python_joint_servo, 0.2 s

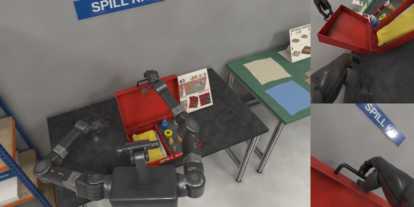R joints 87 4 -57 42 42 -32 19, 786 4 376, 60 24 -77, 71 29 64, 19, tips 15 30 124, 24 65 125, 6 63 125, -9 41 66, -21 39 60. L joints 62 69 -60 104 79 -50 -19, 514 312 169, 24 10 -96, -68 73 -9, 90, tips 15 6 125, 24 -99 126, 6 -99 126, -10 -40 66, -21 -39 60. Torso joints 329. Base. Camera -533 -98 1484, 70 3 -71, 0 -100 -5
right.servo_j([1.516, 0.065, -0.996, 0.726, 0.739, -0.561, 0.328])
right.gripper.move(0.019)
right.move_thumb(0.015, 0.030, 0.124)
right.move_index(0.024, 0.065, 0.125)
right.move_middle(0.006, 0.063, 0.125)
right.move_ring(-0.009, 0.041, 0.066)
right.move_little(-0.021, 0.039, 0.060)
left.servo_j([1.075, 1.196, -1.049, 1.813, 1.379, -0.874, -0.327])
left.gripper.move(0.090)
left.move_thumb(0.015, 0.006, 0.125)
left.move_index(0.024, -0.099, 0.126)
left.move_middle(0.006, -0.099, 0.126)
left.move_ring(-0.010, -0.040, 0.066)
left.move_little(-0.021, -0.039, 0.060)
torso.move(0.329)
base.move(0.000, 0.000, 0.000)

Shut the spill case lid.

right.servo_j([1.516, 0.061, -0.996, 0.714, 0.745, -0.554, 0.319])
right.gripper.move(0.012)
right.move_thumb(0.015, 0.034, 0.124)
right.move_index(0.024, 0.061, 0.125)
right.move_middle(0.006, 0.058, 0.125)
left.gripper.move(0.089)
left.move_thumb(0.015, 0.005, 0.125)
left.move_little(-0.021, -0.039, 0.059)
